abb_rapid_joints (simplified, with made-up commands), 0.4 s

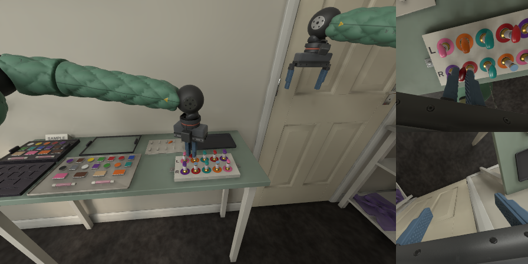R joints 129 50 -113 88 -66 99 -145, 801 -383 296, 0 0 -100, 0 100 0, 110. L joints 116 37 -107 124 -73 79 65, 597 59 86, 0 0 -100, -29 -96 0, 13. Torso joints 448. Camera 152 4 433, 87 6 -49, 7 -100 0
T_ROB_R: MoveAbsJ [129.0,50.2,-112.9,88.4,-66.4,98.6,-144.9], v10, fine, tool0;
T_ROB_R: g_MoveTo 110.0;
T_ROB_L: MoveAbsJ [116.1,37.4,-106.6,123.8,-73.5,78.5,64.7], v10, fine, tool0;
T_ROB_L: g_MoveTo 12.6;
Set_torso [448.2];

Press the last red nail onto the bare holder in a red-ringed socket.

T_ROB_R: MoveAbsJ [129.0,50.1,-112.9,88.4,-66.4,98.6,-144.8], v10, fine, tool0;
T_ROB_L: MoveAbsJ [117.8,34.9,-108.9,125.1,-73.0,75.7,93.5], v80, fine, tool0;
T_ROB_L: g_MoveTo 8.8;
